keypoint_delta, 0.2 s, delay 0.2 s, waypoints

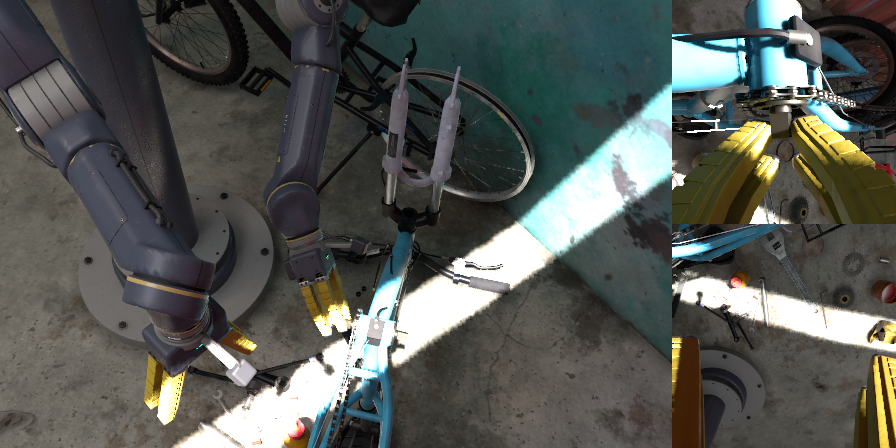R -181 859 400, 0 100 0, -70 0 -71, 110. L 3 1063 589, 33 69 -64, -17 -63 -76, 10. Camera 1597, 0 79 61, 100 0 0

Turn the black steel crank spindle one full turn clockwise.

L500494491498509505510517532
